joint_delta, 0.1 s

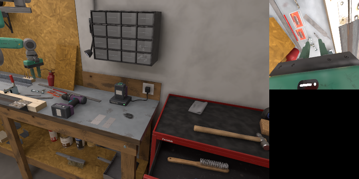R joints -97 94 97 118 -91 -82 -115, 325 273 164, 0 0 -100, -100 -7 0, 30. Torso joints 398. Base. Camera -221 -921 585, 76 50 -41, 56 -83 2

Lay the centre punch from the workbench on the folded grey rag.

R501500500500500500499500 B495517515
